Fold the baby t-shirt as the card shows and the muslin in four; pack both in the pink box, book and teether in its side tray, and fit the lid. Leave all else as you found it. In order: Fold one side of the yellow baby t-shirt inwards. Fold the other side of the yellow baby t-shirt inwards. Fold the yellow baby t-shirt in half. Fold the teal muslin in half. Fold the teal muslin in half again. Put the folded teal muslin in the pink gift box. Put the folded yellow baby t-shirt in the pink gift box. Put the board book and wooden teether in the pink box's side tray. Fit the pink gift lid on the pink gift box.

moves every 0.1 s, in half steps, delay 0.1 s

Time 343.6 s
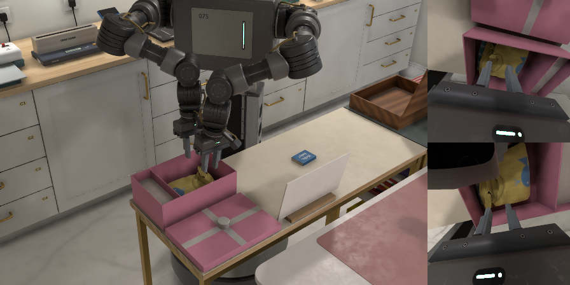C532 R483730597503599487420495441030e428632613 L496730579488599506420495441030e560636578

hold
hold
hold
R499502498500500497495 L500500500502500499495
R496506498 L497502500
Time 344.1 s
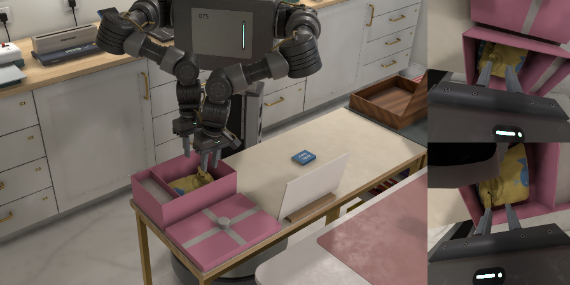C532 R482729597503599487420495441030e427632613 L496730579488599507420495441030e560636578

R493508495500502497495 L495506497500500497500
R492510497502500499500 L493508498502500496500
R490510495503500497495 L493510495502500496495
R492512497503500497500 L490512495503500497500
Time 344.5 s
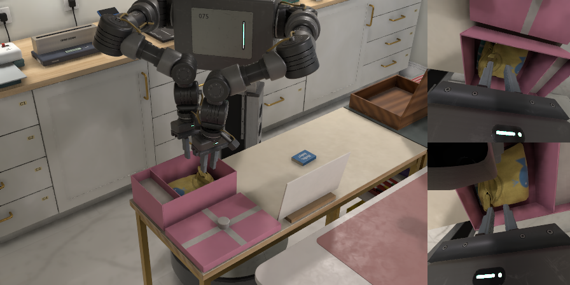C532 R481731596504599488419496441021e425633614 L495731578490599508420497441025e557636578

R492512494502500496495 L489514493503500497495
R491514492502500496500 L489514493502500496500
R489516493503500495497 L489516493502500496496
R489520496503500495500 L490518495502500496500
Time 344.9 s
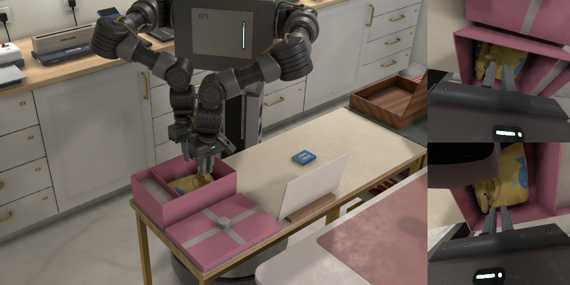C532 R480733595507599489419499441011e422636614 L493733577493599510420500441015e553638579

R490522495505500496497e491512502 L492520497503500497497
R492522494503500497500 L492522497503500497500
R497520497502500496500 L495522497503500497497
R496522498 L497522497502500496500
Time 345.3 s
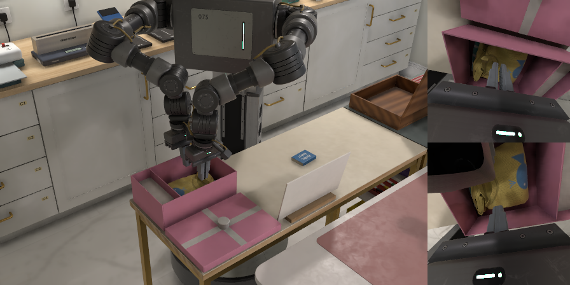C532 R478738594510599492420503441000e420639615 L491737576495599512420503441005e549642580

R494524500502500499500 L496524498
R494526500503500497500 L496526498500500497500
R497526500 L497526500502500499500
R500526500 L497526500502500499500
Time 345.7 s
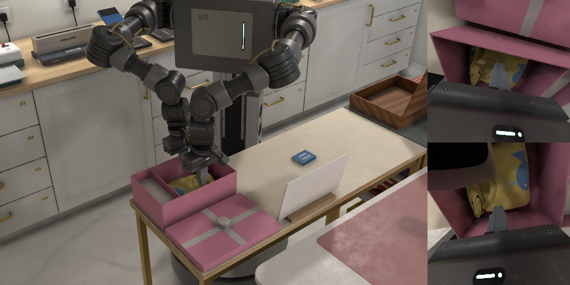C532 R477742594512599493420505441000e418643615 L490742576497599513420505441000e545645581

R500524500502500499500 L500524500502500499500
R503522500 L503522500502500499500
R507522505500500497500 L507522505502500499500
R512520508500500497500 L511522509502500496500
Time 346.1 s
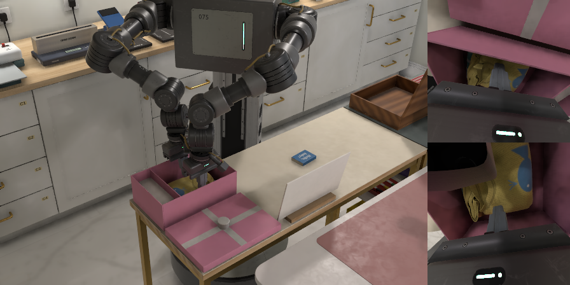C532 R477747594513599494420507441000e418647615 L490747575498599514420507441000e543649581

R515516511502500496500 L516516513
R517512514 L516510513502500499500
R519506516503500497500 L517506514502500499500
R521504516503500497500 L520506514503500497500
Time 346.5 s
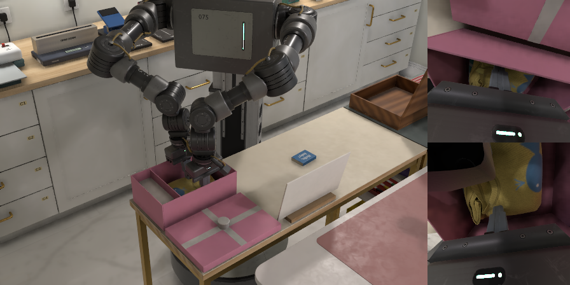C532 R479751595515599495420509441000e419651615 L493751578500599515420509441000e544651581

R520504514503500497500 L521504516502500496500
R520504517502500496500 L521504516502500496500
R520504517502500496500 L520504517503500495500e504496499
R519504516503500495500 L520504514505500496500
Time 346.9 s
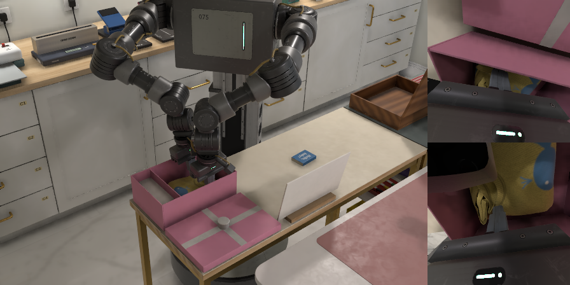C532 R483752599517599497420512441000e420653614 L497752581502599516420512441000e547652580

R519504513 L519504516505500496500
R519504513505500496500 L520504514505500496500
R519504513505500496500e509502498 L517504514503500495500
R516504513503500495500 L516504513503500495500
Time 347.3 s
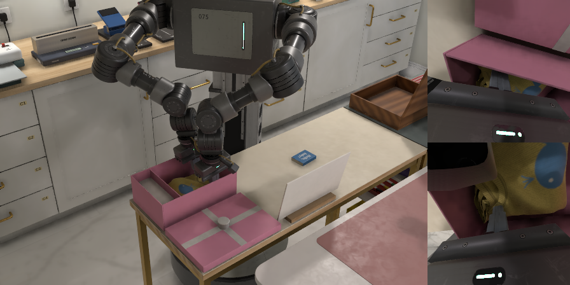C532 R487753601520598499420515442000e421655614 L501753583505598519420516441000e548652580

R513502512502500496500 L513504512
R512502511502500496500 L513502510503500497500
R512502508 L511502507503500497500
R511502507503500497500 L511502507
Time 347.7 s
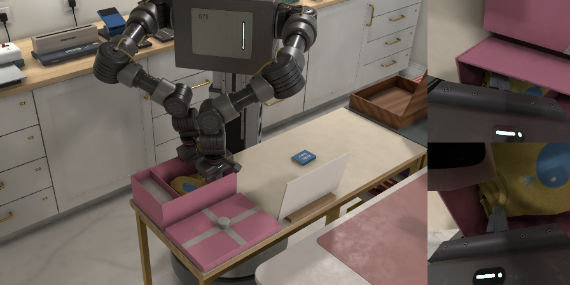C532 R490753604523597501421519442000e422656614 L504753586508598521421519442000e549652580

R508502506 L508502506500500497500
R504502505 L505502506500500497500
R503500503
L501500502
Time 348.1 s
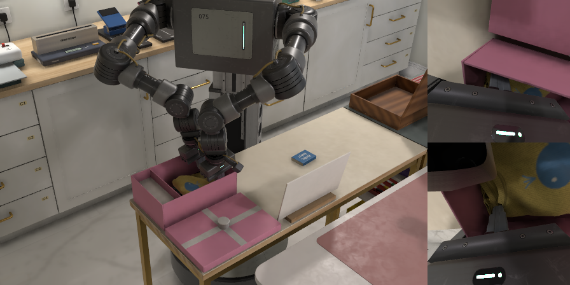C532 R492754605524597502421521442000e422657614 L505754587509597522421521442000e550652580

hold
hold
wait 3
R501502502 L501502502
hold
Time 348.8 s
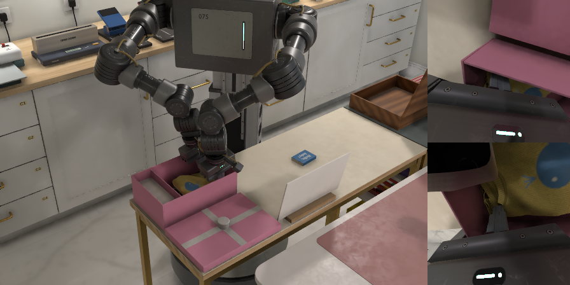C532 R492754605524597502421521442000e423657614 L505754587510597522421521442000e550652580

R501504502
hold
L500502500
R502502499
R503504500 L501502502
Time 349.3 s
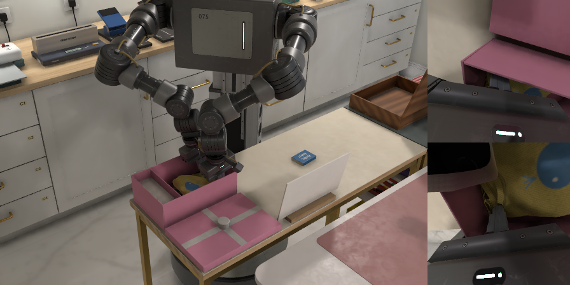C532 R492754605524597502421521442000e423657614 L505754587510597522421521442000e550653580

hold
hold
R500502500
hold
hold
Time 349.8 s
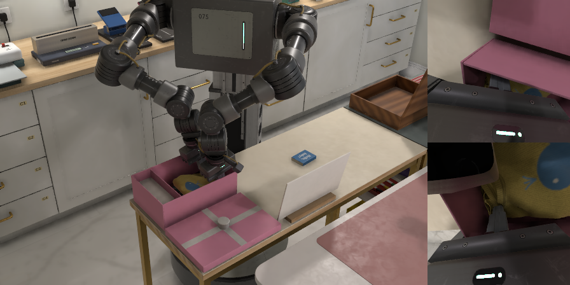C532 R492755605524597502421521442000e423658614 L505754587510597522421521442000e550653580

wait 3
R499500498 L499502498
R497502497 L496502498
R493502495 L495502497
R492502494 L492502494500500503500
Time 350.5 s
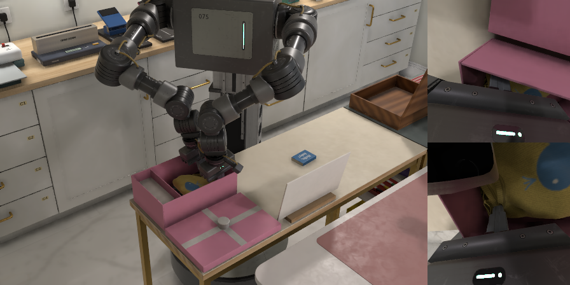C532 R492755604524597502421521442000e423658614 L505754587510597522421521442000e549653580

R492502494498500501500 L491502492
R492504494 L489502493
R492504494 L490502495
R491502492 L492504494498500501500
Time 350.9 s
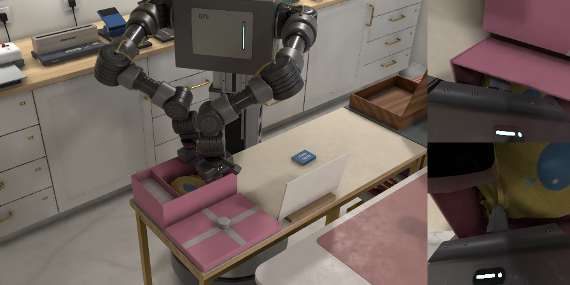C532 R490756603523597502421520442000e422658614 L503755585509597522421520442000e548653580

R491502492498498501500 L492502494
R491504492 L492502494
R493504495500500503500 L493502495
R495502497 L495504497498500501500
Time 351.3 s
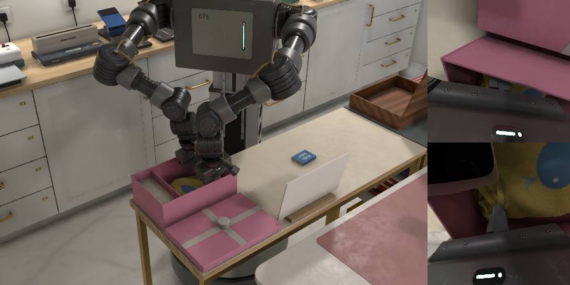C532 R489756602523597501421519441000e421657615 L502755584508597521421519442000e547653580

hold
hold
R499502498500500500540 L499500498500500500540
hold
R499500498 L499500498
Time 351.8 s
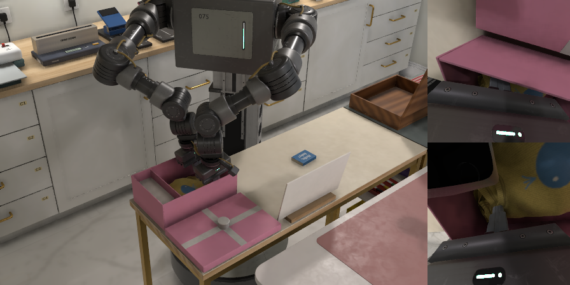C532 R488756602522598501421519442000e421657615 L501755584508598521421518442000e547654581

R499498498 L499498498
hold
hold
hold
